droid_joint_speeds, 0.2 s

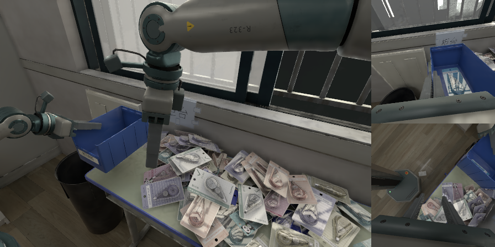R joints 123 -16 -93 82 -52 74 -29, 382 291 320, -9 14 -99, 84 54 0, 57. L joints 89 114 -95 116 85 -25 5, 483 665 210, 86 -1 -51, 0 -100 3, 3. Torso joints 623. Camera 130 51 610, 72 44 -53, 52 -85 0

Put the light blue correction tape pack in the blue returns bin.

[-0.01, 0.00, 0.01, 0.01, -0.01, 0.00, 0.01, 0.55, 0.03, -0.13, -0.60, -0.29, -0.39, 0.54, 0.20, 1.00, 0.002]
